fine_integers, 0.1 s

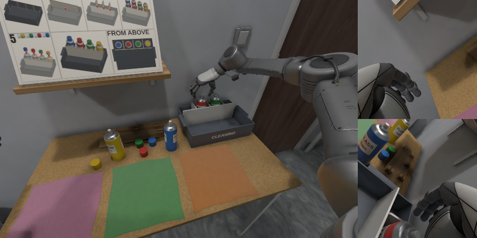R 768 -321 170, 26 -4 -96, 17 99 0, 67, tips 12 9 134, 25 92 135, 7 92 136, -12 93 132. L 488 397 249, -3 14 -99, -99 -15 1, 69, tips 12 -8 134, 25 -93 135, 6 -93 135, -11 -94 131. Base. Head -15 38. Camera 139 -22 546, 76 -20 -62, -26 -97 0
76837,-32103,17041,2408,28651,-295,6674,1184,937,13383,2511,9230,13512,669,9233,13561,-1153,9270,13164,48845,39700,24874,-23108,19914,1693,6888,1164,-822,13402,2461,-9313,13503,631,-9346,13532,-1116,-9372,13110,0,0,0,-2622,6633

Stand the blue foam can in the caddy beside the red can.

75996,-31822,19945,2395,28674,-298,6811,1207,884,13394,2511,9320,13513,669,9325,13561,-1153,9470,13164,48863,39703,24868,-23115,19920,1679,6920,1188,-774,13403,2458,-9297,13503,629,-9304,13536,-1115,-9359,13110,0,-22,-4,-2617,6633
